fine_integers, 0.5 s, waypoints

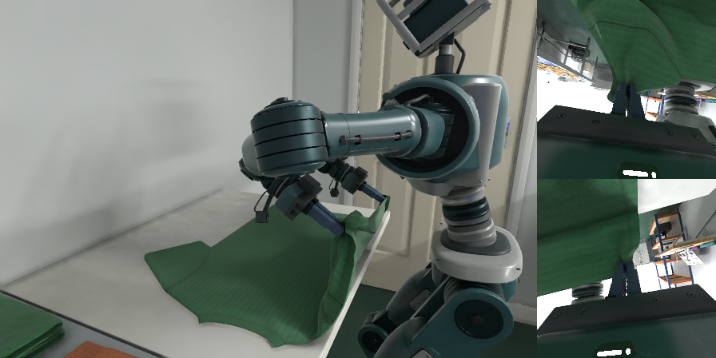R 176 -208 888, -87 0 -49, 0 -100 0, 4. L 178 276 963, -83 -1 -55, 2 -100 0, 4. Base. Camera 5 914 1226, 44 -87 -24, -89 -45 -1
17602,-20829,88835,27055,-39,-15920,386,17784,27631,96347,27610,260,-14869,412,0,0,0

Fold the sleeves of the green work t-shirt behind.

18879,-20906,88352,26661,-48,-16595,0,20924,27729,95158,27176,182,-15695,626,16,0,0
